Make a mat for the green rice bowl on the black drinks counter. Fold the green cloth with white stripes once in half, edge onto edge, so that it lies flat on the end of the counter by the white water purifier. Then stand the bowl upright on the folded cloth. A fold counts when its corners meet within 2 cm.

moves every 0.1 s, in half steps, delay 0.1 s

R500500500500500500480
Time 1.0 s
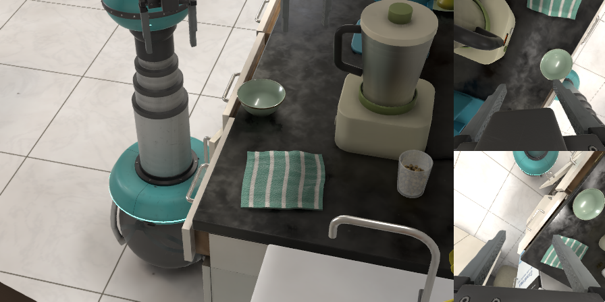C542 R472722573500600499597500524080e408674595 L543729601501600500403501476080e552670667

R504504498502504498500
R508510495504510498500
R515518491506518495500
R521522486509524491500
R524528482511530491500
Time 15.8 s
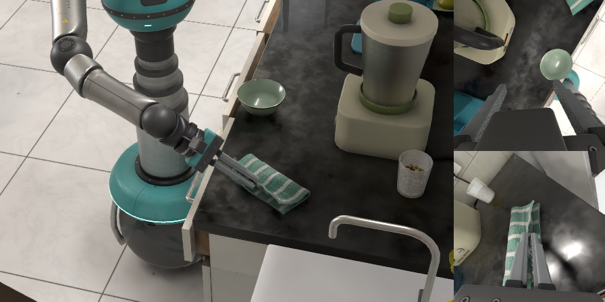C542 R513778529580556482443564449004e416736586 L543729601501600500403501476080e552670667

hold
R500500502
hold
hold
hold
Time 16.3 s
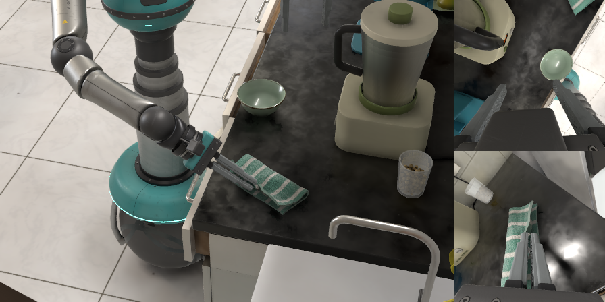C542 R513778529580557481443564449004e416736586 L543729601501600500403501476080e552670667

R500500500500500500521
hold
hold
hold
hold
hold
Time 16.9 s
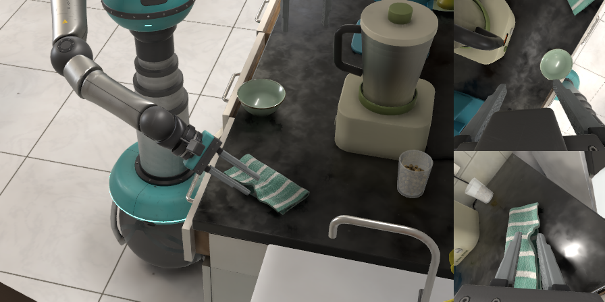C542 R513778529580556481443564449025e416736586 L543729601501600500403501476080e552670667

R496496500
R488480503
R479464510502500502500
R474456528505500506500
R477458554509502513525
R483468584516504521500
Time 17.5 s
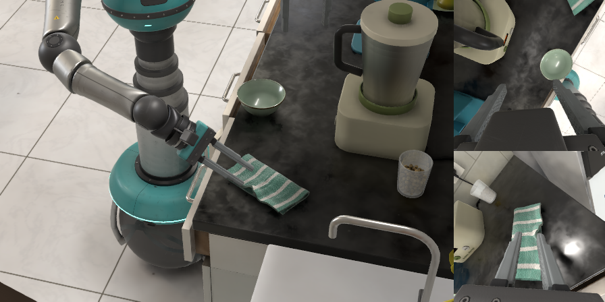C542 R509772531579558482442564450025e409732585 L543729601501600500403501476080e552670667

R489480603520504526500
R490484611521504530500
R490484611521504530500e508434497
R490482611523506530500e514436501 Le500500500
R490482611523506530500e526446502
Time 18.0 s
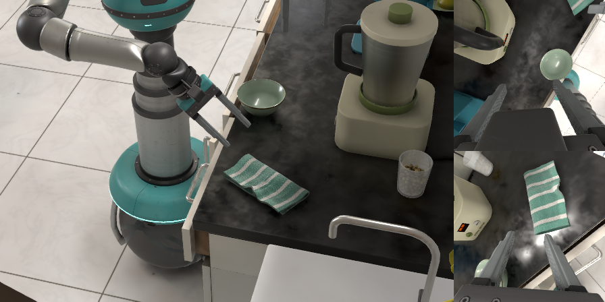C542 R505765558563577490426555462050e403714583 L543729601501600500403501476080e552670667

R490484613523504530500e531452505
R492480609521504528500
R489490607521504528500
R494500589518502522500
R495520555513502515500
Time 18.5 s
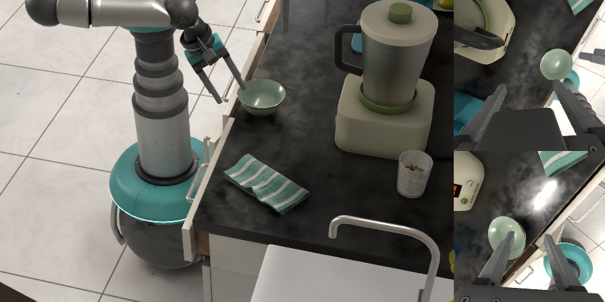C542 R502761587540592503411539475050e411701584 L543729601501600500403501476080e552671667

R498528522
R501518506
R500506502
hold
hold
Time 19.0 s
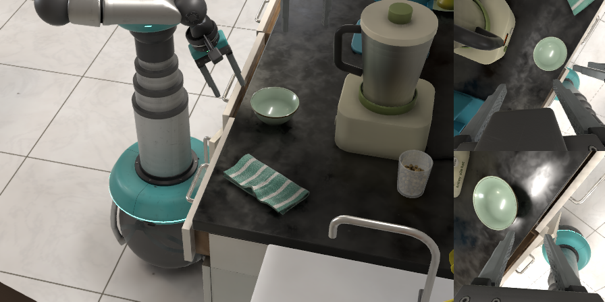C542 R501766594533594508409534478050e414702584 L543729601501600500403501476080e552671667

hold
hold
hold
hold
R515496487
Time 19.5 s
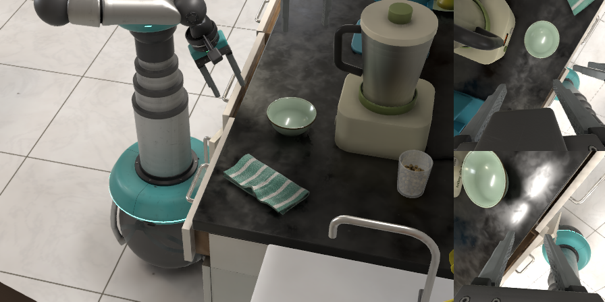C542 R501766594533594508409534478050e414702584 L543729601501600500403501476080e552671667

R534490471
R552484455
R567480442
R571488437
R565498442
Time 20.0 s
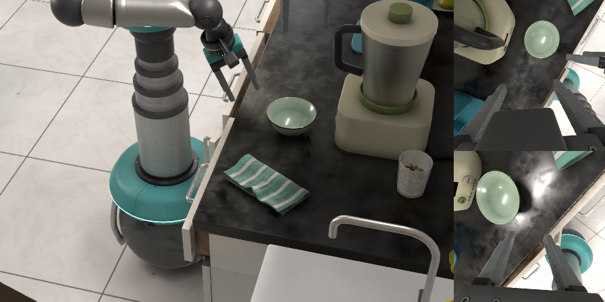C542 R512762585533594509409534478050e424703586 L543729601501600500403501476080e552671667

R543514460498500500500
R519526482
R505520493
R502508498
R500502500
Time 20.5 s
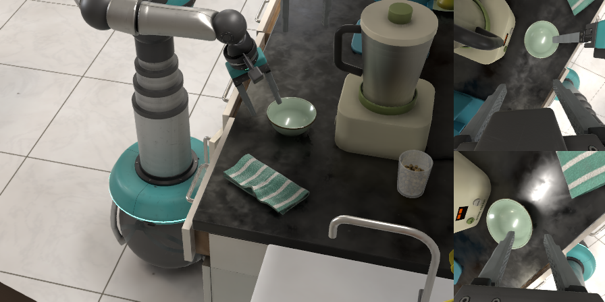C542 R521766577533594508409534477050e436708589 L543729601501600500403501476080e552671667

hold
hold
hold
R504512500
R506526497
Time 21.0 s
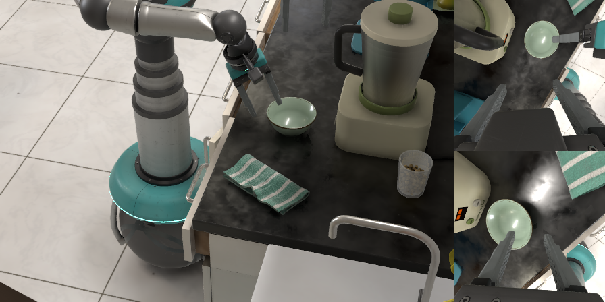C542 R521766577533594508409534477050e436708589 L543729601501600500403501476080e552671667

R508536499
R510538501
R512534503
R510526501
R504514502
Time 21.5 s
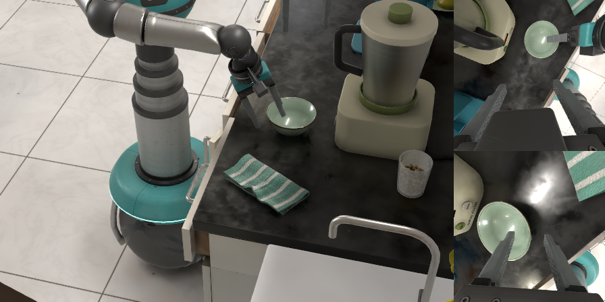C542 R524775577533594508409534477050e439712589 L543729601501600500403501476080e552671667

hold
R500500500
hold
R500500500500500500460
R500500500500500500460
R500500500500500500460
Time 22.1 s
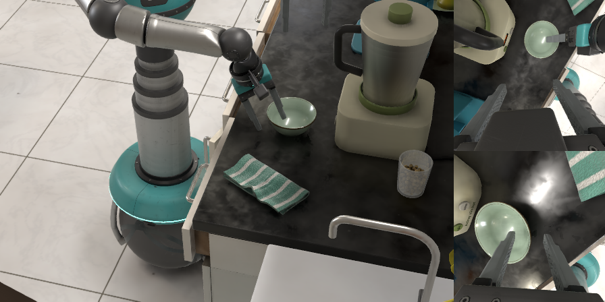C542 R524776577533594508409534478044e439714590 L543729601501600500403501476080e552671667

R500500500500500500460
hold
hold
hold
hold
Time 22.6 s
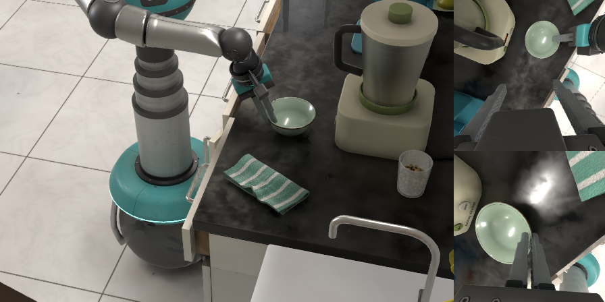C542 R524776577533594508409534478003e439714590 L543729601501600500403501476080e552671667

R500500498
R500490498
R500478500
R502464502
R500458502
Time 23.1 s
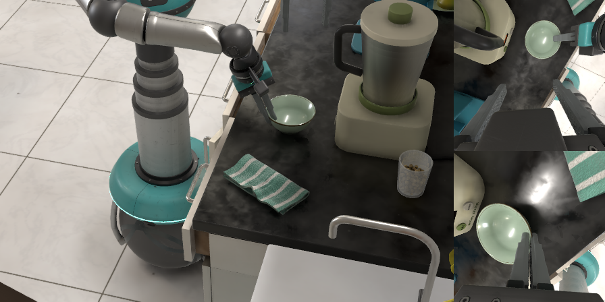C542 R524773577533594508409534478002e439712590 L543729601501600500403501476080e552671667

R500462498
R500474498
R500486500
hold
hold
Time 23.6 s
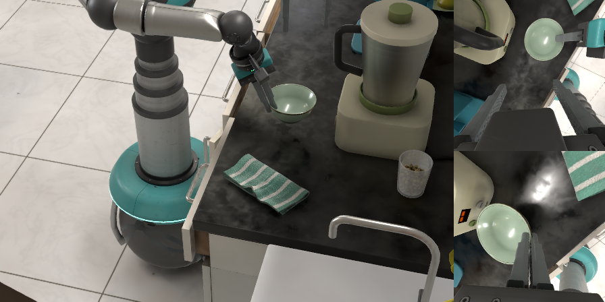C542 R524766577533594508409534477002e439708590 L543729601501600500403501476080e552671667

hold
R489496489502506498500
R476492478502514498500
R460488461500524500500
R450486452500530500500
R449484444500534500500
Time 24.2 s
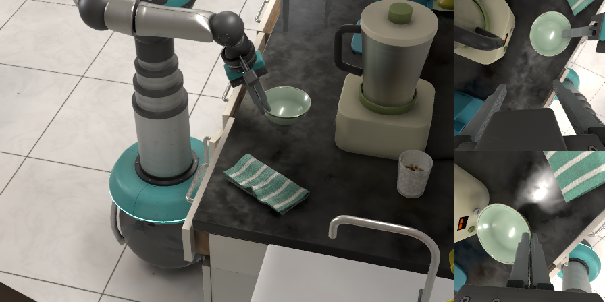C542 R519765572534594505407534487002e434707588 L543729601501600500403501476080e552671667

R452486440500536500500
R464490435500536502500
R476492432500536500500
R490494429500536500500
R500500428500534500500
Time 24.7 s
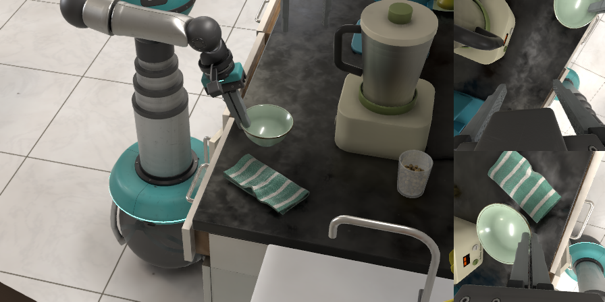C542 R509762556533594494408534518002e426704586 L543729601501600500403501476080e552671667

R506514433500532500500
R505528443498528500500
R503536466498516500500
R503534484498506500500
R502522496
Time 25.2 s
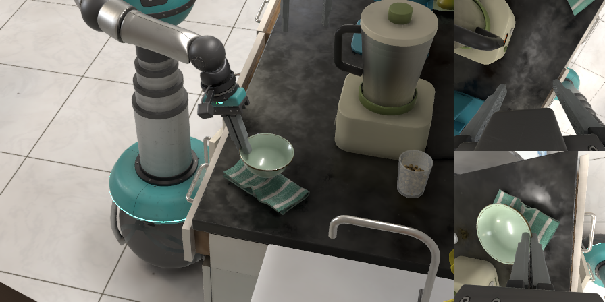C542 R509766540530594486415534541002e436709589 L543729601501600500403501476080e552671667

hold
R500500500500500498500
hold
hold
hold
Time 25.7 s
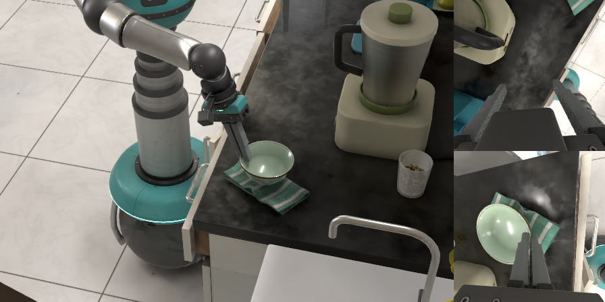C542 R509769539531594485416534542002e437711589 L543729601501600500403501476080e552671667

R500504500
R500508500
R500510500
R500510500
R500510500
